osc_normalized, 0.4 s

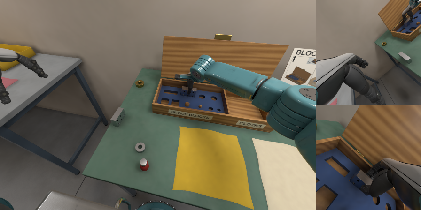R 676 -41 57, -1 0 -100, 100 0 -1, 20, tips 15 30 124, 21 64 125, 4 65 125. L 345 451 266, 0 0 -100, -100 0 0, 96, tips 15 12 123, 21 -106 124, 4 -106 125. Base. Head 12 48. Camera 149 16 495, 66 14 -74, 21 -98 0

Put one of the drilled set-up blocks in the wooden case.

[-0.001, 0.000, -0.054, 0.000, 0.000, 0.000, 0.91, 0.000, 0.000, 0.000, 0.000, 0.000, 0.000, 0.001, -0.009, -0.007, 0.000, 0.000, 0.000, 0.000, 0.000, 0.000, -1.00, 0.000, 0.000, 0.000, 0.000, 0.000, 0.000, 0.000, 0.000, 0.000, 0.000, 0.000, 0.000, 0.000, 0.000]
